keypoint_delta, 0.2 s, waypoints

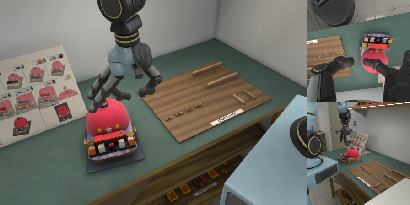R -83 439 556, -1 100 1, -96 0 -26, 22, tips 0 -24 157, 30 124 157, 0 22 160, -30 124 157. Camera 656, -4 64 77, 100 6 0

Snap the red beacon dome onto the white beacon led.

R502500499506500500498500497t500501500i500500500m500500500r500501500
